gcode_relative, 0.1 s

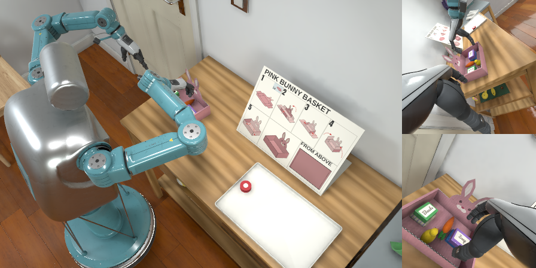R 530 -38 106, 3 0 -100, 100 -1 3, 70, tips 15 4 124, 21 89 125, 4 89 125. L 482 233 132, -1 0 -100, -42 91 1, 72, tips 15 12 123, 16 -106 123, 7 -44 75. Base. Camera 109 -930 1268, 27 49 -83, 80 -59 -8

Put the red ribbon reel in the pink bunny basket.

T1 G91 G1 X-2.4 Y-29.7 Z2.8 A0.0 B0.0 C0.0 S69.7
T2 G91 G1 X0.0 Y0.0 Z0.0 A0.0 B0.0 C0.0 S71.4
